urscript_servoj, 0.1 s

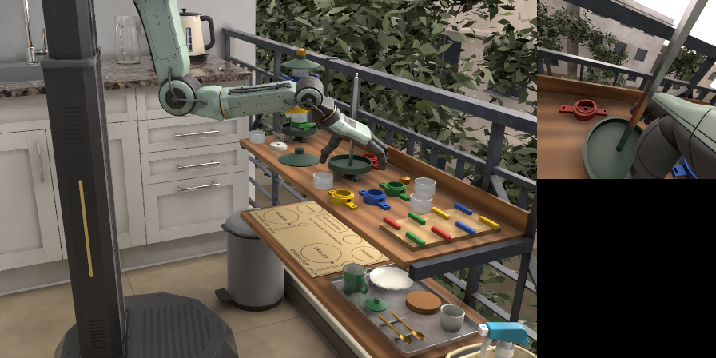R joints 19 4 95 18 -61 -2, 616 -86 51, 10 27 -96, 97 -26 3, 115, tips 21 -26 140, 27 138 141, 5 137 143, -16 138 138. Torso joints 711. Base. Camera 78 -1511 570, 19 91 -36, 98 -20 1
servoj([0.3326, 0.0765, 1.6579, 0.3156, -1.0725, -0.0337])
rq_move(0)
set_thumb([0.021, -0.026, 0.140])
set_index([0.027, 0.138, 0.141])
set_middle([0.005, 0.137, 0.143])
set_ring([-0.016, 0.138, 0.138])
set_torso([0.711])
set_base([0.000, 0.000, 0.0000])

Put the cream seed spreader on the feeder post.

set_thumb([0.019, -0.025, 0.140])
set_ring([-0.016, 0.139, 0.138])
set_base([0.000, 0.000, 0.0001])
